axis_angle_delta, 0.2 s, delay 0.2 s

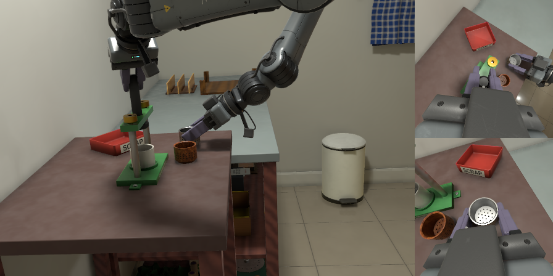R 301 -295 886, 82 -10 -56, -12 -99 -1, 54. L 406 -145 1059, 22 -60 -77, -94 -35 0, 21. Base. Camera 197 819 1231, 5 -95 -31, -100 -3 -7

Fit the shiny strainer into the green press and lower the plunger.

right position: 0.2 1.0 3.0; rotation: -0.04 0.06 1.00 1.3; gripper: 4.9
left position: 0.0 0.0 0.0; rotation: 0.60 0.33 0.73 0.1; gripper: 1.4
base: 0.0 0.0 0.0
